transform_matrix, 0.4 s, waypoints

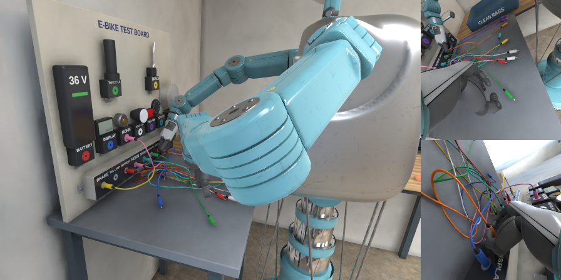R 601 -104 64, 34 3 -94, -10 100 0, 1, tips 19 36 106, 19 58 106, 6 46 61. L 312 192 88, -20 10 -98, -44 88 18, 11, tips 18 -28 107, 17 -66 108, 6 -43 74. Base. Camera 141 746 429, 27 -91 -30, -95 -30 4
right matrix: -0.937 -0.097 0.335 0.601 -0.091 0.995 0.034 -0.104 -0.337 0.001 -0.942 0.064; gripper: 0.001; thumb: 0.019 0.036 0.106; index: 0.019 0.058 0.106; middle: 0.006 0.046 0.061
left matrix: -0.878 -0.435 -0.200 0.312 -0.460 0.883 0.095 0.192 0.135 0.176 -0.975 0.088; gripper: 0.011; thumb: 0.018 -0.028 0.107; index: 0.017 -0.066 0.108; middle: 0.006 -0.043 0.074
base: 0.000 0.000 0.000

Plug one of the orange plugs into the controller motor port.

right matrix: -0.935 -0.087 0.343 0.614 -0.082 0.996 0.030 -0.110 -0.344 0.000 -0.939 0.067; thumb: 0.020 0.056 0.095; index: 0.024 0.037 0.090; middle: 0.007 0.046 0.062
left matrix: -0.877 -0.435 -0.201 0.313 -0.460 0.883 0.096 0.192 0.136 0.176 -0.975 0.087; gripper: 0.012; index: 0.018 -0.066 0.107; middle: 0.006 -0.043 0.073
